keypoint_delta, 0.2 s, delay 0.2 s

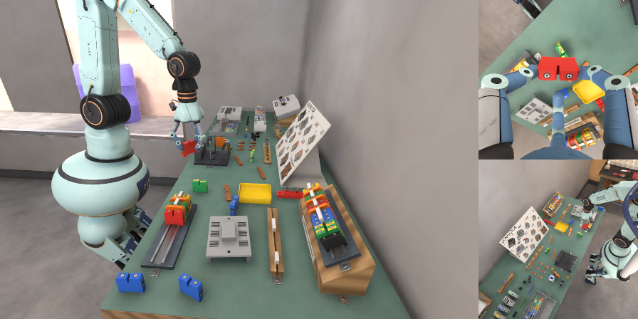R -156 304 740, 1 100 4, 95 -2 31, 52, tips 0 -38 147, 31 20 147, -23 13 145. Base. Camera 1328, 1 44 90, 100 -1 0

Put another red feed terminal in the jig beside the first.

R485501397513499524483501471t500508498i494490497m500500500 B500500500
